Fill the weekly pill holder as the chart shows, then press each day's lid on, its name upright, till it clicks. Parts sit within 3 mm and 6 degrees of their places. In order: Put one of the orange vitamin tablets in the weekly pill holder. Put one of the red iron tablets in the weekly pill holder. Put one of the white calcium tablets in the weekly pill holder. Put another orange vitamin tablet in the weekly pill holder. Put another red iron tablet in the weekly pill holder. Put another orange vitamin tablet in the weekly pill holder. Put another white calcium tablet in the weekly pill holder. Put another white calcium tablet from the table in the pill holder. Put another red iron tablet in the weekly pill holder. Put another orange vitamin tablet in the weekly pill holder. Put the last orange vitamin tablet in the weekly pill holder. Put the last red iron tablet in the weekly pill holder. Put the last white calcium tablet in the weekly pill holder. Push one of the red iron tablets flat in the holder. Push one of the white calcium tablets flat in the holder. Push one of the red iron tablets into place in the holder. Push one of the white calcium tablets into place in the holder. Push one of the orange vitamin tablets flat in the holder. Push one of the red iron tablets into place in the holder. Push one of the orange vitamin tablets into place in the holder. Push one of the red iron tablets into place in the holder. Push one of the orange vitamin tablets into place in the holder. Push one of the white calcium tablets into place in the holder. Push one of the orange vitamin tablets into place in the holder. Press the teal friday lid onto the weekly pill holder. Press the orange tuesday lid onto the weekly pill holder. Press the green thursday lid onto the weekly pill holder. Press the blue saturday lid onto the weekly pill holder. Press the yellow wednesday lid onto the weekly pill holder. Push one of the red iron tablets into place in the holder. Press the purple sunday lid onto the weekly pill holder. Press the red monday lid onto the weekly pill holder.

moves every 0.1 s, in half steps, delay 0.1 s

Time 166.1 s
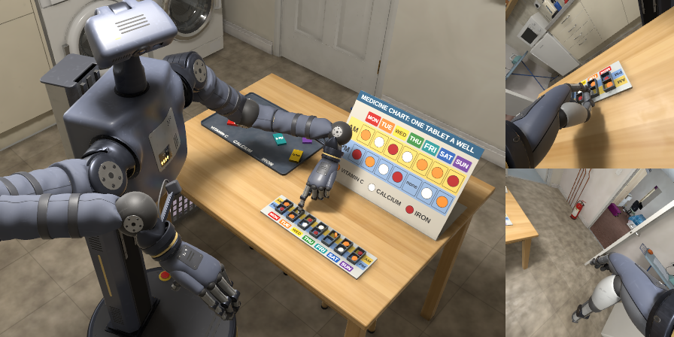C542 R479713402500600500594500467096t515488623i521606624m504606625r487607622l472604602e376662404 L549803554497600494552507585000t532422595i529390621m505460564r490462559l478463554e496760608

L495500507i499500500
L495500507
L495498505
L495490503
L500478500
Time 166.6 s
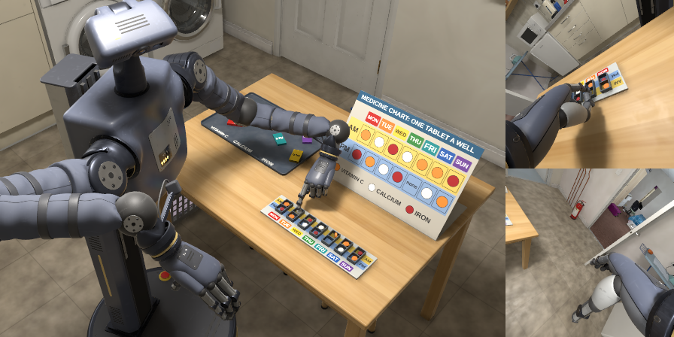C542 R479713402500600500594500467096t515488623i521606624m504606625r487607622l472604602e376662404 L548803555497600494552507585000t532422595i528390621m505460564r490462559l478463554e495760610

L514466490
L523460484
L516474488
hold
L500500500
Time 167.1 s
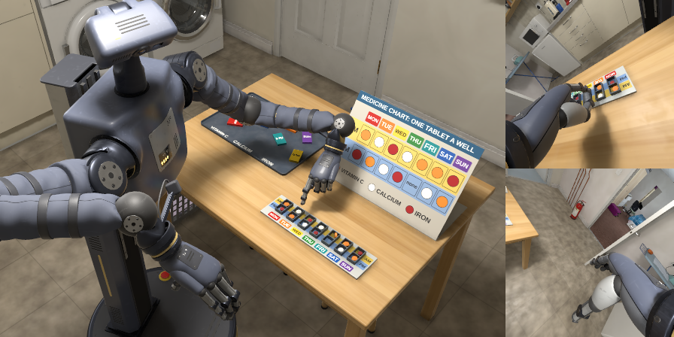C542 R479713402500600500594500467096t515488623i521606624m504606625r487607622l472604602e376662404 L551796553497600494552507585000t532422595i528390621m505460564r490462559l478463554e499758608

L500500500
hold
hold
L489520506
L480540513502500498500
